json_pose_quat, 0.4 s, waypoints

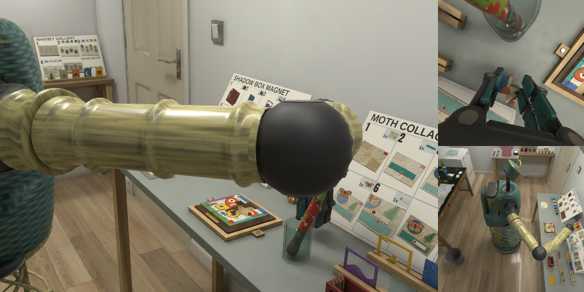R 676 -390 861, 0 0 -100, -14 99 0, 39. Camera -67 -1032 1355, 56 76 -33, 81 -59 1
{"arm": {"position": [0.676, -0.390, 0.861], "rotation": [0.000, -0.072, 0.997, 0.001], "gripper": 0.039}}

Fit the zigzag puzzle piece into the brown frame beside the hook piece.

{"arm": {"position": [0.672, -0.379, 0.870], "rotation": [0.000, -0.128, 0.992, 0.002], "gripper": 0.033}}
